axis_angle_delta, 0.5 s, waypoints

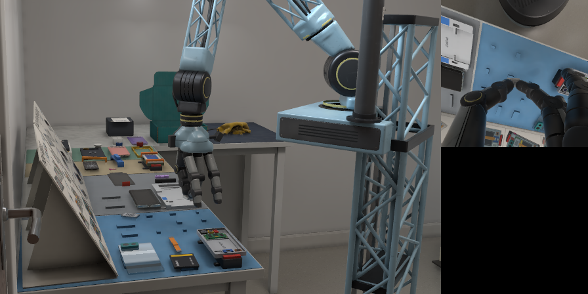R 338 409 900, 1 0 -100, -90 43 0, 3, tips 0 -14 176, 30 95 176, 0 12 179, -30 94 176. Base. Camera -505 1652 1336, 51 -84 -21, -85 -52 3

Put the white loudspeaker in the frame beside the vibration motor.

position: -15.3 14.0 -0.1; rotation: 0.04 0.01 -1.00 12.1; gripper: 0.0; thumb: 0.0 1.1 -0.5; index: 0.0 0.0 0.0; middle: 0.0 -1.6 -0.7; ring: 0.0 0.0 0.0
base: 0.0 0.0 0.0
